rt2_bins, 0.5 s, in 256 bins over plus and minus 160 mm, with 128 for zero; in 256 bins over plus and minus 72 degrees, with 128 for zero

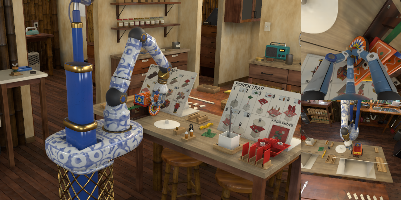R 467 106 87, -1 25 -97, 0 97 25, 6, tips 0 -7 146, 11 6 147, -13 6 147. Base. Camera -1076 -1417 751, 67 69 -28, 72 -70 1

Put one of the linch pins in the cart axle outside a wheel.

0 128 128 122 128 128 128 255 128 128 128 128 128 128 128 128 128 128 128 128
